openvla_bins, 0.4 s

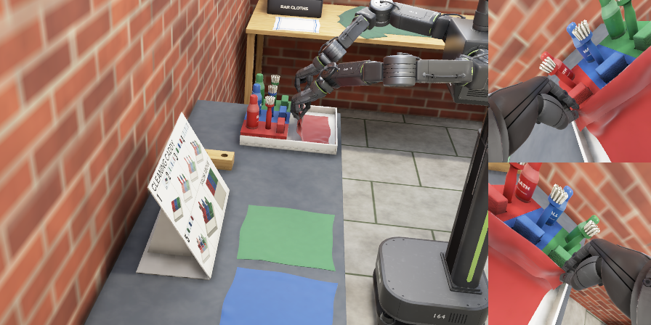R 225 -276 2257, -10 86 50, -99 -15 6, 0, tips 14 31 104, 19 44 105, 6 41 106, -8 36 47, -18 36 43. L 195 -166 2066, -10 86 50, 99 15 -6, 0, tips 13 -32 103, 20 -42 105, 4 -39 104, -8 -36 47, -18 -35 43. Base. Camera 996, 4 -87 -50

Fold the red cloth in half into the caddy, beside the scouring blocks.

127 129 128 128 129 127 0 128 128 128 128 128 128 128 128 128 128 128 128 128 128 128 127 129 128 128 128 127 0 128 128 128 128 128 128 128 128 128 128 128 128 128 128 128 128 128 128
